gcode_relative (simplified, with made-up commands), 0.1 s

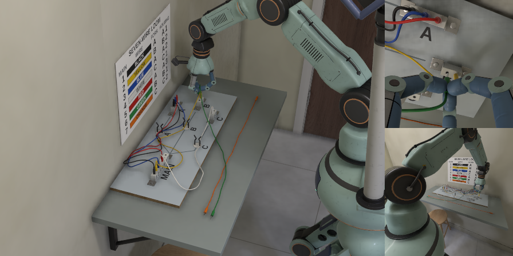R 553 -219 79, 3 0 -100, -19 -98 -1, 2, tips 0 -11 133, 6 3 131, -7 5 133. Base. Camera -15 1445 1254, 26 -75 -61, -94 -35 2

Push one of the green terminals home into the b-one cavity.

G91 G1 X-1.9 Y-0.9 Z-4.4 A0.0 B0.0 C0.0 S0.0
